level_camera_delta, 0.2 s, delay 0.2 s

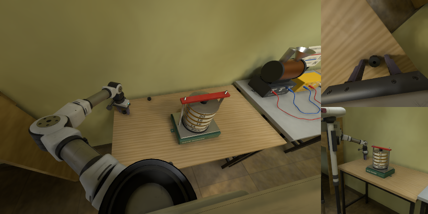R -261 660 509, 0 100 1, -95 0 30, 56. Base. Camera 675, 0 77 64, 100 0 0

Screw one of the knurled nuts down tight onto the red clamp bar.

R500500500500500500461 B500500500
